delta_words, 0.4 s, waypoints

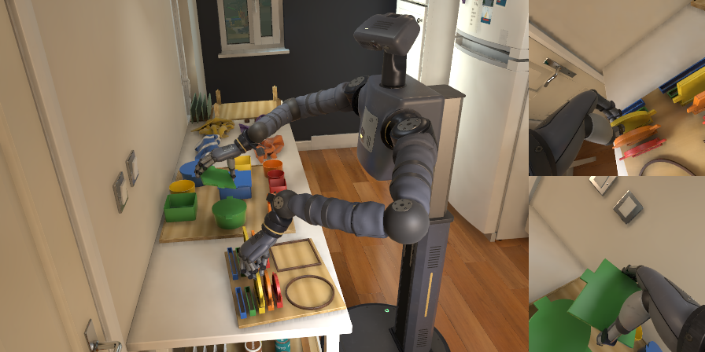R -213 710 1412, -39 92 -1, -86 -37 -36, 96, tips 16 -17 120, 21 115 119, 4 111 122, -12 113 119, -27 103 103. L -62 779 963, 9 100 -3, 97 -8 24, 1, tips 15 -38 124, 23 -54 125, 6 -54 125, -10 -43 56, -22 -42 51. Base. Camera 894, -2 45 89, 100 5 0

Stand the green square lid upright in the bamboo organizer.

R right 81 up 43 near 33 tipaway 3 ccw 9 tipleft 5t495536504i499472507m501486502r501486504l500502499 L left 2 open 12t500505500i501493500m500493500r500501504l500501503 B500500500
